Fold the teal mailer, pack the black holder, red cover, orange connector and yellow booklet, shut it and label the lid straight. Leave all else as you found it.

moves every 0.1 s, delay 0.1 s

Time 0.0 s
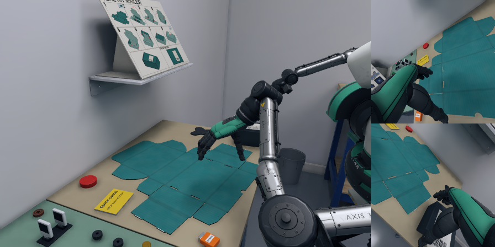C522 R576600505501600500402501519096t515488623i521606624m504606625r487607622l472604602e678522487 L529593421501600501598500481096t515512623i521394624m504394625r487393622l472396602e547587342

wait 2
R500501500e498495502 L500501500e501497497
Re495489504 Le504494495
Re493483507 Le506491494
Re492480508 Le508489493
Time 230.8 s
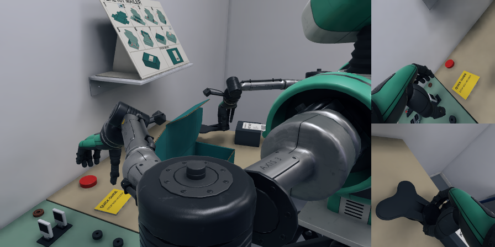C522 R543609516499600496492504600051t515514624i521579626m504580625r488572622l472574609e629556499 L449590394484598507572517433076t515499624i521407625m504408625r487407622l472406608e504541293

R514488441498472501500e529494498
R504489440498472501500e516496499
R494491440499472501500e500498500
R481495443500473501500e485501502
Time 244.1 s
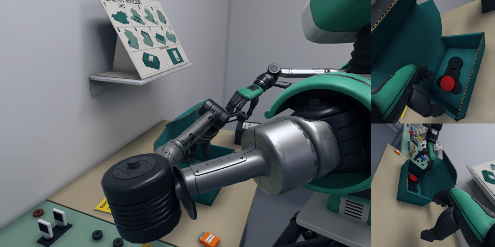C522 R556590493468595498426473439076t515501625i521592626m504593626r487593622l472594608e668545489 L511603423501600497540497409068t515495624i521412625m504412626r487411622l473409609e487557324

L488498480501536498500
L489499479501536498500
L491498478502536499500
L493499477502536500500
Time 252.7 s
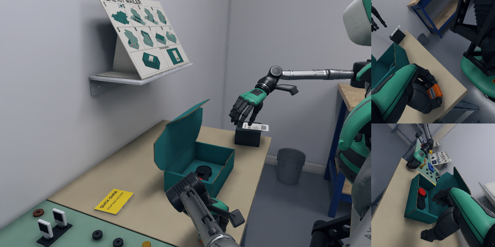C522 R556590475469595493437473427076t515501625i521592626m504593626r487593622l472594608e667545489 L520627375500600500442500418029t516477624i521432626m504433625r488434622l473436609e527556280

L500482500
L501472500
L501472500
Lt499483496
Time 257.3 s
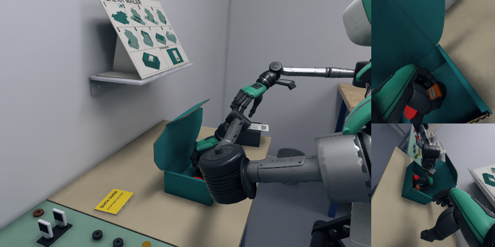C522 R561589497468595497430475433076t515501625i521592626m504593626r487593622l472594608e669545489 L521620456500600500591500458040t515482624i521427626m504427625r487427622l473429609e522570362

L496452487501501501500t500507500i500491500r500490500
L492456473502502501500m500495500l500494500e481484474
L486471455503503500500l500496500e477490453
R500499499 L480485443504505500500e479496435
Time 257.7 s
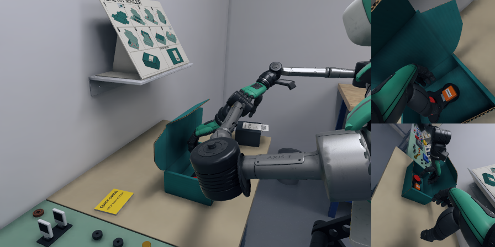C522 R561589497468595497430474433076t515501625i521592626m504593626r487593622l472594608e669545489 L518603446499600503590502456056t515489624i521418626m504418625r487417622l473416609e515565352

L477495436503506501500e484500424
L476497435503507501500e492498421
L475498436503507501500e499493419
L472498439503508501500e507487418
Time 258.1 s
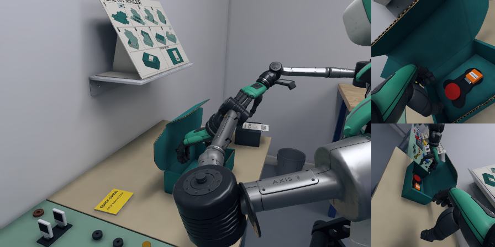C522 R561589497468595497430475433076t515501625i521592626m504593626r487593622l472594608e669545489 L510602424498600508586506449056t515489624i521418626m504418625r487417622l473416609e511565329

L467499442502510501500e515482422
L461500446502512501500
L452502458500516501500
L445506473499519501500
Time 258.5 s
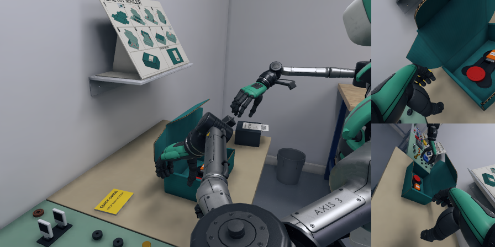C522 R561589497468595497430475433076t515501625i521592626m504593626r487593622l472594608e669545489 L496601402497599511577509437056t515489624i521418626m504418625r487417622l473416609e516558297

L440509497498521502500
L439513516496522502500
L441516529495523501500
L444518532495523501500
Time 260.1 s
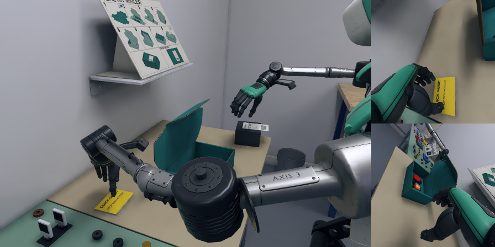C522 R561589497468595497430475433076t515501625i521592626m504593626r487593622l472594608e669545489 L449615413500600500521500402056t515489624i521418626m504418625r487417622l473416609e510562329

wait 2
Lt500501500i500499500
Lt500506501i500493501m500496501r500506499l500501500
Lt500514501i501485501m501488501r501526488l502517499
Lt500519499i502484499m502481500r502538468l505539485
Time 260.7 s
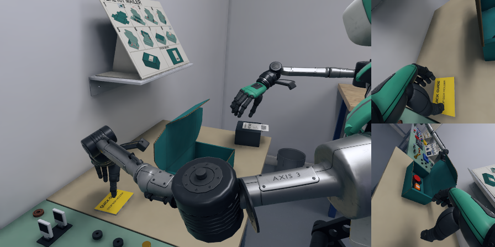C522 R561589497468595497430475433076t515501625i521592626m504593626r487593622l472594608e669545489 L449615414500600500521500402064t515493625i521412627m504415626r487422621l473417609e510562329

Lt500516497i502486497m502481499r503533455l505541464
Lt500510498i501491498r502515460l504524455
Ll501507471
hold
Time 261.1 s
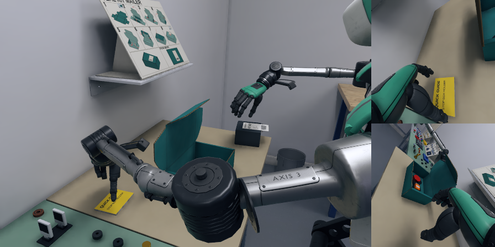C522 R561589497468595497430475433076t515501625i521592626m504593626r487593622l472594608e669545489 L449615414500600500521500402096t515512623i523395624m506395625r490460571l479462568e510562329

Lr500500498l501500498
L500503501t500495501i500509501m500506500r500500499l500499496
L499509504t500489501i500515501m500511500
L499514506t500485501i500514500m500512500
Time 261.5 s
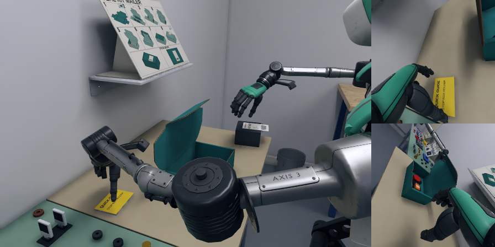C522 R561589497468595497430475433076t515501625i521592626m504593626r487593622l472594608e669545489 L449617414500600500521500402090t515507624i523404626m506400625r490460566l479461560e510562330

L499515506t500487500i500511500m500512500
L500515505t500488500i500505500m500512500
L500514502t500494500i500506500m500506500
L500512501t500495500m500505500e501501505
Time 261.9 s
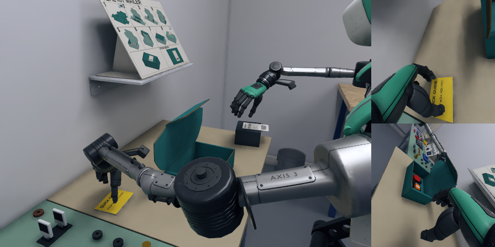C522 R561589497468595497430475433076t515501625i521592626m504593626r487593622l472594608e669545489 L449622416500600500521500402064t515492624i523414625m506414625r490460566l478461560e511564333

L500507500500500500500t500495500i500502500m500502500e500499503
L500504500t501483499i500507500m500508499r500499498l501500498
L500504500t500497500i500502500m500502500r500499500l501500500
L500504500t500504500i500499500
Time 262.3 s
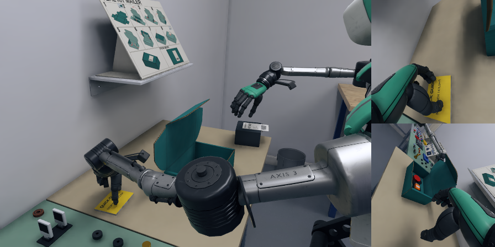C522 R561589497468595497430475433076t515501625i521592626m504593626r487593622l472594608e669545489 L449625416500600500521500402046t516481624i523420625m506420625r490460565l479461559e511565335

L500503500r500500501l500500501
L500503500
L500504500
hold
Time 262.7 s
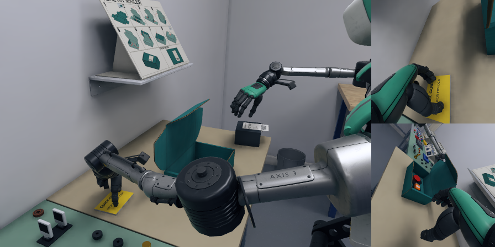C522 R561589497468595497430475433076t515501625i521592626m504593626r487593622l472594608e669545489 L449626416500600500521500402055t515488624i523418625m506418625r490460566l479461560e512565335

L501504499m500499500
Li501500500
Lt500501500
L500504499
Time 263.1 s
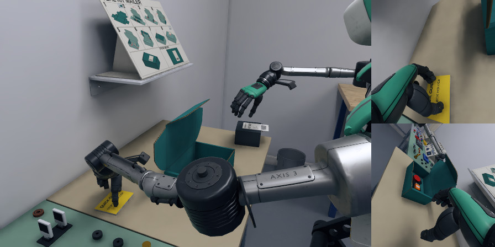C522 R561589497468595497430475433076t515501625i521592626m504593626r487593622l472594608e669545489 L449627416500600500521500402055t515488624i524418625m506418625r490460566l479461560e512565335

hold
hold
L513504493499493500500t500502501
L526505487499486500500
L536505482500482499500
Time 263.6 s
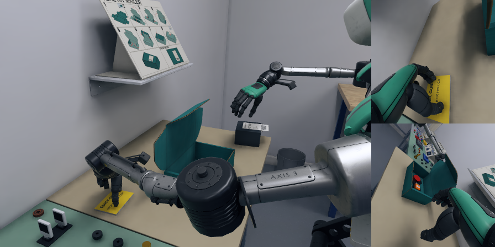C522 R561589497468595497430475433076t515501625i521592626m504593626r487593622l472594608e669545489 L452626415499600500527500404057t514489624i524417625m506417625r490460566l479461560e511565327

L540506482500481499500
L541506483500480499500
L541507483500480499500t503502500
L540507483501480499500t504502500
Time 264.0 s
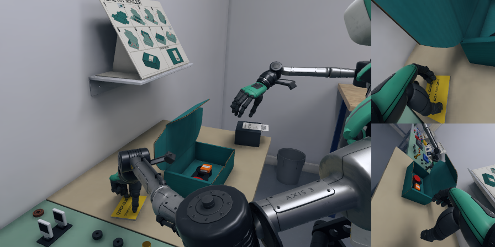C522 R561589497468595497430475433076t515501625i521592626m504593626r487593622l472594608e669545489 L464626409499600499549500413056t512488625i524417625m506417625r490460566l479461560e512564313

L540507482501480499500t505503500i499500500e508499474
L540507482500479499500
L540507482500479499500t506506501
L540507482500479499500
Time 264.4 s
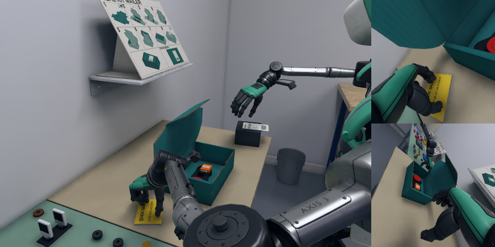C522 R561589497468595497430475433076t515501625i521592626m504593626r487593622l472594608e669545489 L479626403500600500571500430053t514485624i523418625m506417625r490460566l479461560e515563303

L539508482500480500500t505507500
L540508483500480500500t503508500
L541508483500479500500t503509500
L541508485499479500500t502510501e502511504
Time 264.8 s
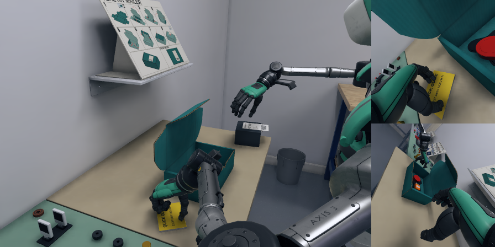C522 R561589497468595497430475433076t515501625i521592626m504593626r487593622l472594608e669545489 L496626395500600501589500455053t517485624i523418625m506417625r490460566l479461560e518567298

L542508487499480500500t501510501m500501500e500512509
L542508487499480499500t500511501
L543508487499479499500
L543509487499479500500t499512500
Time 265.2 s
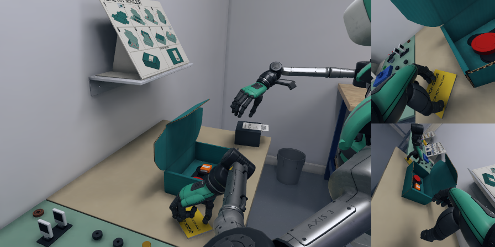C522 R561589497468595497430475433076t515501625i521592626m504593626r487593622l472594608e669545489 L510626391500600501598500479053t518486624i523418625m506418625r490460566l479461560e518570300

L543509488499480500500t498511500
L537509489498483500500m500500501
L529509491498487500500t498510500
L518509494498492500500i501500500
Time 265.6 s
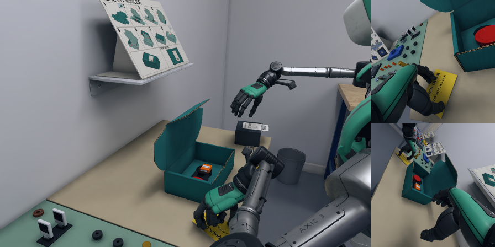C522 R561589497468595497430475433076t515501625i521592626m504593626r487593622l472594608e669545489 L525626387500600502600499506056t517489625i523417625m507418625r490460566l479461560e520578307

L510509496
Lt499493500i500504500m499503500r500500499l500500499
Lt500479498i499509500m499509499r500500497l500500498
Lt502465494i498516498m499516497l501500497
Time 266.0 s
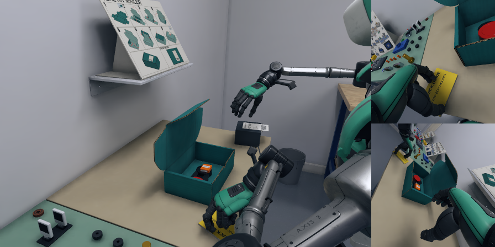C522 R561589497468595497430475433076t515501625i521592626m504593626r487593622l472594608e669545489 L529626386500600501599500513061t515493625i524418625m507417625r490460566l479461559e521581310

L501506498t502462491i498518497m500515496r500500497e498497501
L498499499t502475495i499510499m500506499r500500497l501499497e492488504
L498489500t499516504i501496502m500493503r500500502l500500502e486478508
L499481501t498529506i502486502m500486503r500500502l500500502e484473509
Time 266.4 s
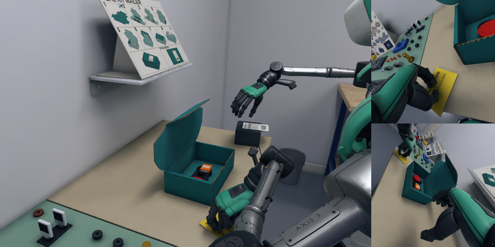C522 R561589497468595497430475433076t515501625i521592626m504593626r487593622l472594608e669545489 L529626385500600500599500513010t517458618i522433623m506433622r490460562l479461556e519579310

L500485500t498526504i501487501m500487502e489480506
Lr500500502l500500502
Lt500505500
hold
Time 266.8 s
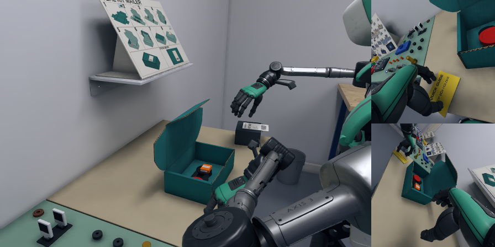C522 R561589497468595497430475433076t515501625i521592626m504593626r487593622l472594608e669545489 L529621386500600500599500513054t515487625i524418625m506418625r490460565l479461558e515572313

L500501500
L500506500
L500509500
L500500500
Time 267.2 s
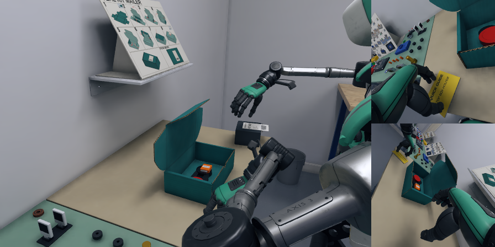C522 R561589497468595497430475433076t515501625i521592626m504593626r487593622l472594608e669545489 L529623386500600500599500513056t515489624i524418625m506418625r490460566l479461560e515572313

L500489501e496493503
L500488501e496492503
hold
hold
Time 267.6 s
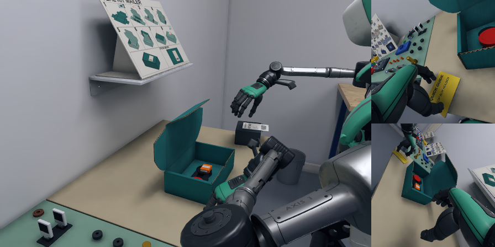C522 R561589497468595497430475433076t515501625i521592626m504593626r487593622l472594608e669545489 L529620386500600500599500512056t515489624i524418625m506418625r490460566l479461560e514570313

hold
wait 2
L499500499
hold
hold
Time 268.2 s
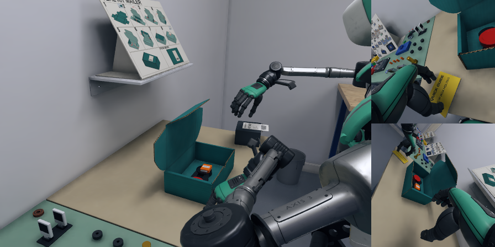C522 R561589497468595497430475433076t515501625i521592626m504593626r487593622l472594608e669545489 L529620386500600500599500513056t515489624i524418625m506418625r490460566l479461560e514570313

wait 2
L498500500 B499499501
L497500500 B498497502
L495499500 B497495503
L495499500500501500500 B496494504
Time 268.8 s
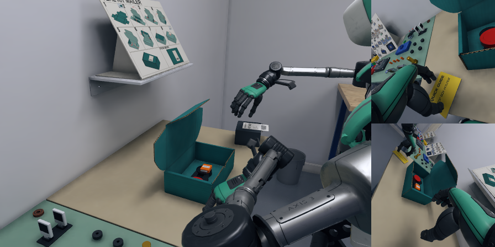C522 R561589497468595497430475433076t515501625i521592626m504593626r487593622l472594608e669545489 L528620386500600500599500513056t515489624i524418625m506418625r490460566l479461560e515570313

L493499500 B495493505
L491500499500501500500 B495491506
L490500498500502501500 B494490507
L489500499 B493489508
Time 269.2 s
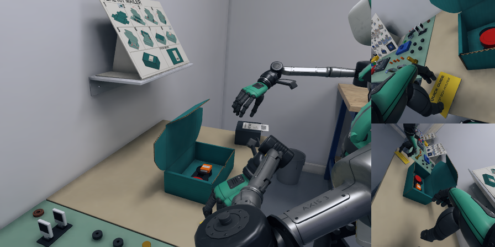C522 R563589498468595497432475432076t515501625i521592626m504593626r487593622l472594608e671545491 L528620386500600500599500513056t515489624i524418625m506418625r490460566l479461560e519569311

L488499500500502500500 B492488508
L487499499 B492487508
L487499499500502500500 B491486509
L486499499 B491486510
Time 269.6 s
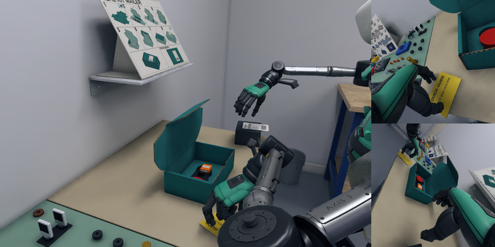C522 R565589499468595496433475430076t515501625i521592626m504593626r487593622l472594608e673545495 L528620386500600500599500513056t515489624i524418625m506418625r490460566l479461560e526567308

L485499499500502500500 B491485510
L485500499500502500500 B491485510
L485500498500502500500 B491485510
L486500499500502500500 B491485510
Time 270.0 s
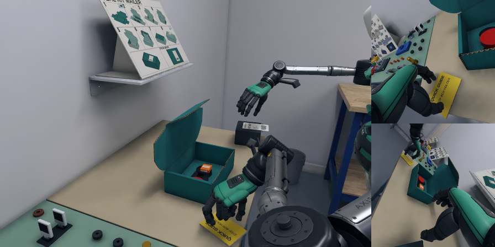C522 R568589501468595495435475428076t515501625i521592626m504593626r487593622l472594608e676545499 L528620386500600499599500513056t515489624i524418625m506418625r490460566l479461560e534565306

L486499499501502500500 B491485510
L486500499501502501500 B491486510
L486499499500502501500 B491487509
L487500498500502500500e500493497 B491487508
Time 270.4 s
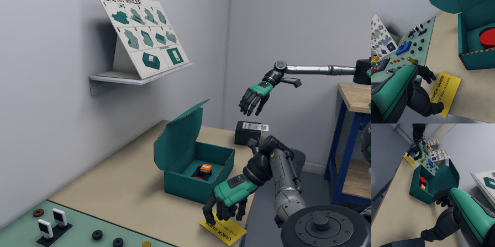C522 R571589503469595494437475426076t515501625i521592626m504593626r487593622l472594608e679545505 L528620386500600500599500513056t515489624i524418625m506418625r490460566l479461560e545563303

L488499499 B492487508
L489500499500501500500 B493489508
L490500500500502500500 B494490507
L490500499 B494491506
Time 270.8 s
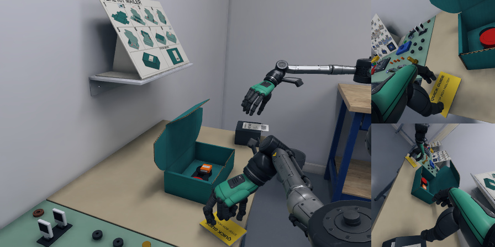C522 R573589504469595493439474425076t515501625i521592626m504593626r487593622l472594608e681545508 L529620386500600500599500513056t515489624i524418625m506418625r490460566l479461560e550561303

L492499498 B495492505
L494499499 B496494504
L496500500500501500500 B497496503
L497501500 B498497502
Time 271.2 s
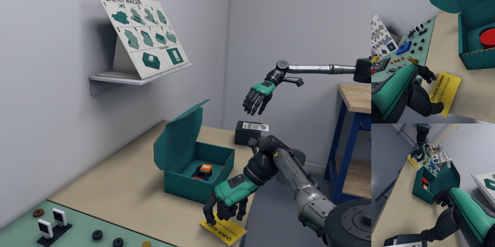C522 R574589505469595493440475424076t515501625i521592626m504593626r487593622l472594608e683545511 L529620386500600500599500513056t515489624i524418625m506418625r490460566l479461560e555561303

L498500499
hold
hold
hold
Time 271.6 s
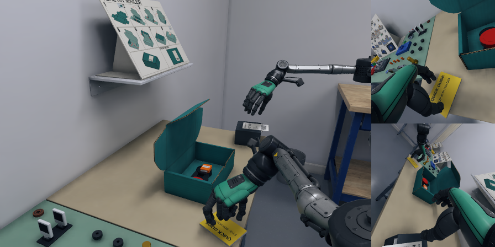C522 R574589505469595493440475424076t515501625i521592626m504593626r487593622l472594608e683545511 L528620386500600500599500512056t515489624i524418625m506418625r490460566l479461560e556561303

L500500501500512500500
L499500502500525500500
L498500501500532500500
L499500501500532500500
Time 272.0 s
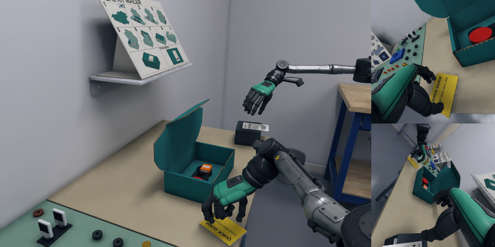C522 R574589505469595493440475424076t515501625i521592626m504593626r487593622l472594608e683545511 L528620386501600499600499491056t515489624i524418625m506418625r490460566l479461560e558559300

L499501502501532500500
L499501502501532500500
L498501502501532500500
L498500502501532500500
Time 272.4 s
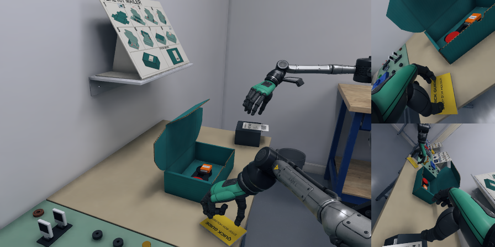C522 R574589505469595493440475424076t515501625i521592626m504593626r487593622l472594608e683545511 L527621387500600499583499444056t515489624i524418625m506418625r490460566l479461560e564555291

L498500502501532500500
L498501502501532500500
L498502502501531500500e499493500
L498503502501530500500
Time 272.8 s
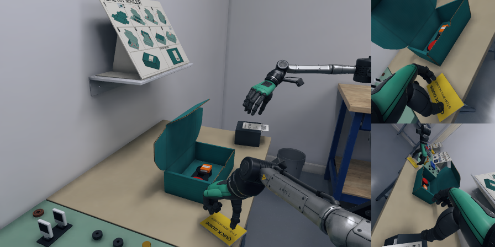C522 R574589505469595493440475424076t515501625i521592626m504593626r487593622l472594608e683545511 L527621388500600500555499417056t515489624i524418625m506418625r490460566l479461560e565553289

L497507502501526501500
L498512502500521501500
L500514501500512500500
L501513500
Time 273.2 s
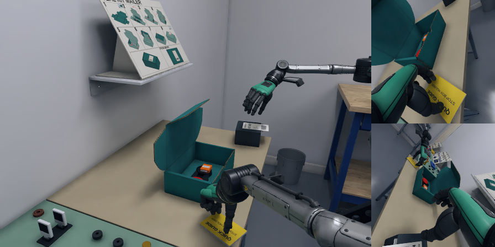C522 R574589505469595493440475424076t515501625i521592626m504593626r487593622l472594608e683545511 L526625389500600500525500403056t515489624i524418625m506418625r490460566l479461560e564553290

L501509499500501500500
hold
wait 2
L500506498
L501507498500499500500t500499500
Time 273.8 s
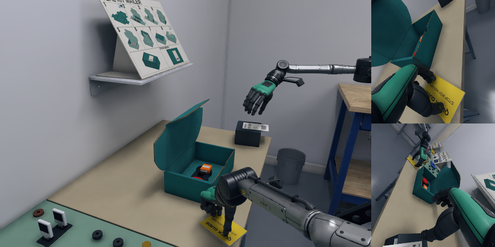C522 R574589505469595493440475424076t515501625i521592626m504593626r487593622l472594608e683545511 L526626389500600500523500403057t515489624i523418625m506418625r490460566l479461560e563554291

L503508497500496500500
L506508496500493499500
L509507494500490499500t501499501
L511507494500489499500
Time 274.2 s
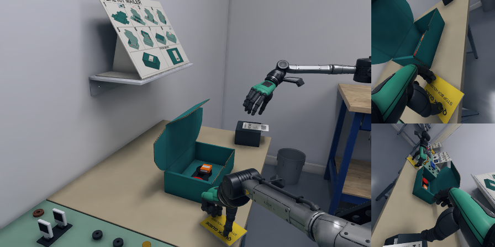C522 R575589505469595493440475424076t515501625i521592626m504593626r487593622l472594608e683545511 L527626389500600500529501404056t511488624i523417625m506418625r490460566l479461560e564553291

L512507494500488500500t505501501
L512508494500488500500t507503501i500502500
L512508494500488499500t508504501
L511508494500488499500t509505501
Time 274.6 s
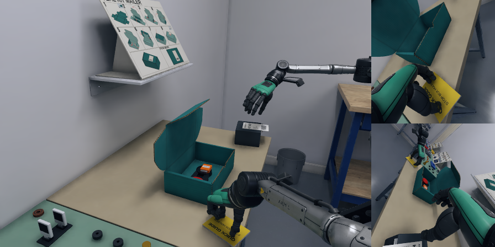C522 R575589505469595493440475424076t515501625i521592626m504593626r487593622l472594608e683545511 L531626387499600500543500410053t510485624i524417625m506418625r490460566l479461560e566553288

L511508493500488499500t509506501
L511508493500488500500t510506501i500502500
L510508494501490500500
L508508496501493499500t508506500
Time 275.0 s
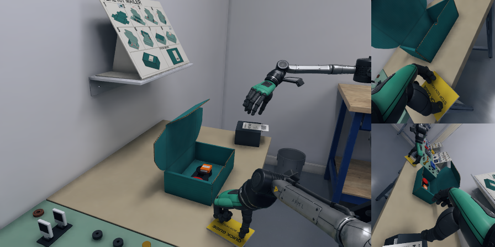C522 R574589505469595493440475424076t515501625i521592626m504593626r487593622l472594608e683545511 L535626385499600500558500418054t515487625i524418625m506418625r490460566l479461560e569553286

L504508497500496499500t507506500
Lt505505500
Lt502503500
Lt501503500
Lt500502500
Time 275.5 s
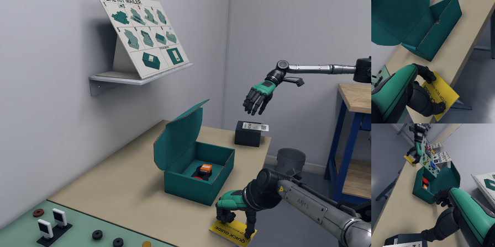C522 R575589505469595493440475424076t515501625i521592626m504593626r487593622l472594608e683545511 L535626385500600500560500420057t519490624i524419625m506418625r490460566l479461560e569553285

L503508497500498500500m501499501
L504508497500494500500t499502501i500500501
L506508497500492500500t498502501
L507508497499491500500i500499500
L507508496499491499500t501503500
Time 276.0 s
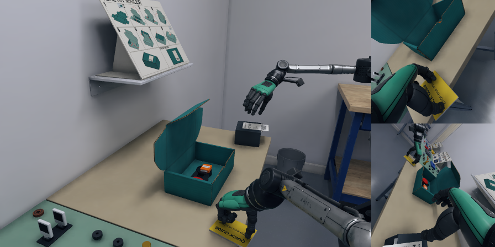C522 R575589505469595493440475424076t515501625i521592626m504593626r487593622l472594608e683545511 L536626385499600500566501425056t515488625i524418626m507416626r490460566l479461560e569554285

L507509496500491499500i500501499
L506508496500491500500m500502500
L506508497500491500500
L505508497500492499500
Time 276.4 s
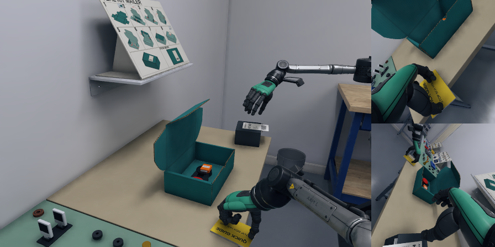C522 R575589505469595493440475424076t515501625i521592626m504593626r487593622l472594608e683545511 L538626384500600500573500432057t514489624i524418625m507416625r490460566l479461560e569554285

L505508497500493499500i500499500
Lt503502500m499503500
Lm499503501
Lt504502501i500500501
